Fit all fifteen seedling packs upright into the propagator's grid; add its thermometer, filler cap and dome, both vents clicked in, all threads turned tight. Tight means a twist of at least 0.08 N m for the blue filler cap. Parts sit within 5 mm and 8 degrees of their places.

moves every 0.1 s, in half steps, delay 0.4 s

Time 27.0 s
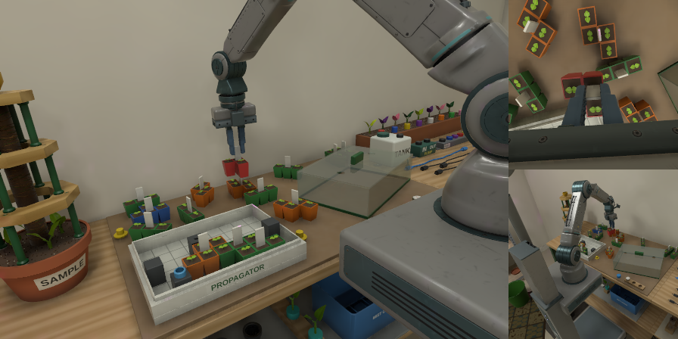C520 R488567460500600505595498531017e540461403

R461498390498432502500
R461496390498432502500
R458496389498432502500
R460498384498432502500
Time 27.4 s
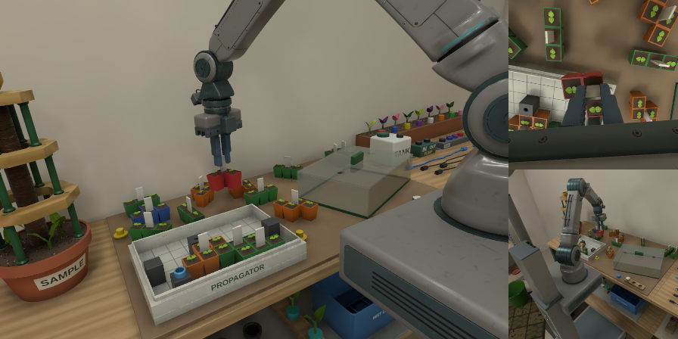C520 R480566438498600502569500573017e541456397

R457498379500432502500
R454498375501434504500
R454500373501438504500
R456506375501442504500
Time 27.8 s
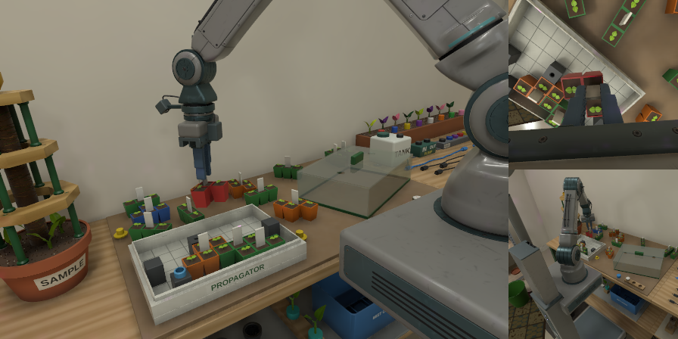C520 R470565413495600499521502598017e541454391

R457520379501450504500
R461536392499460504500
R471546425498476502500
R484546460500488500500
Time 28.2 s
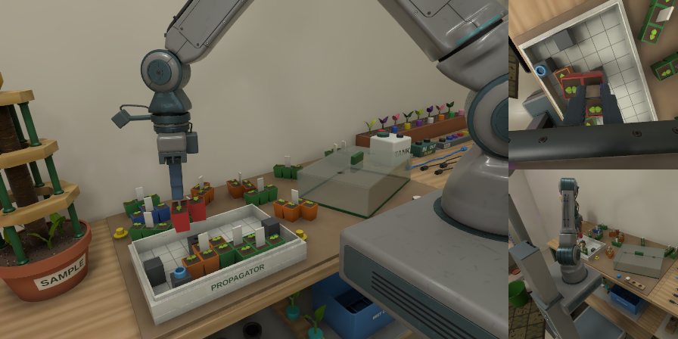C520 R461565387494600498475501597017e537454385

R496532486
hold
hold
R500498500
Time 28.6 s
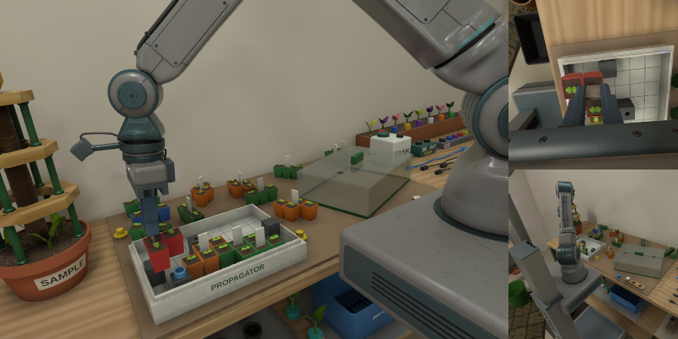C520 R455571369492600496453500588017e529459380

hold
R500512500500498500500
R502526500
R502544500
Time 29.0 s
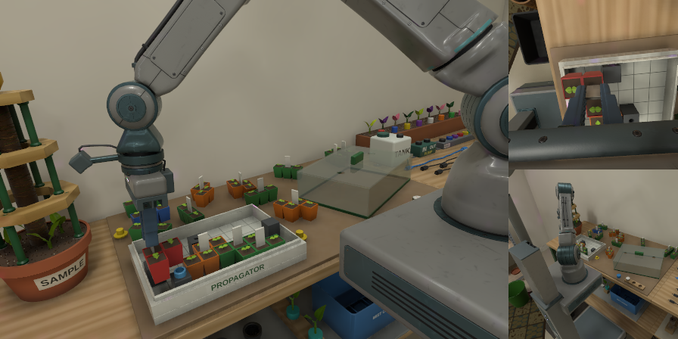C520 R454576367493600496452500588017e526461379

R502552500
R502546500
R502534500
R500516500
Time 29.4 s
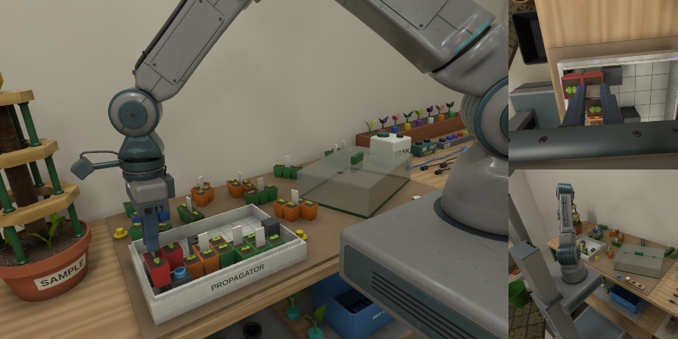C520 R454579367493600496451500587017e525463379

R500506500
hold
hold
R500502500500500500514
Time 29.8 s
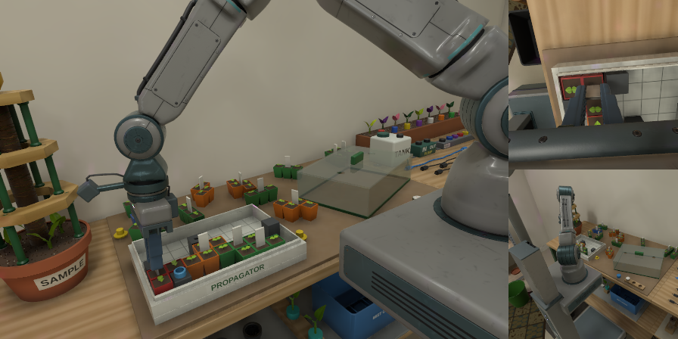C520 R454588367493600496451500587017e521467379

hold
R500500500
hold
R500484500
R500460500
